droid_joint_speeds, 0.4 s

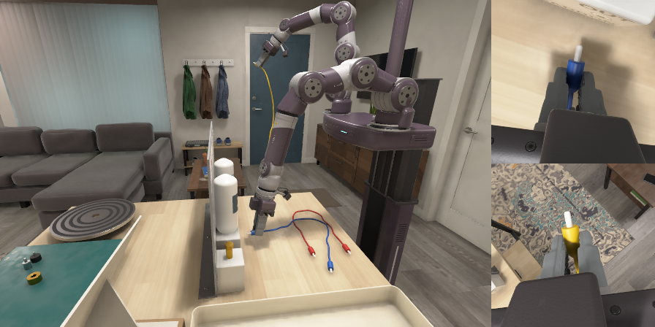R joints 43 -7 7 100 12 39 -17, 398 -465 632, 56 -35 -75, -53 -85 0, 15. L joints 4 67 23 75 -71 6 73, 515 243 53, 21 12 -97, 14 -99 -9, 15. Torso joints 924. Base. Camera 632 938 540, -10 -94 -33, -99 11 -1

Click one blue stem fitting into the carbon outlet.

[0.01, -0.01, 0.00, 0.01, 0.01, 0.00, -0.01, 1.00, -0.01, 0.32, -0.64, 0.28, 0.33, 0.01, -0.57, 1.00, 0.000, 0.000, 0.000, 0.000]
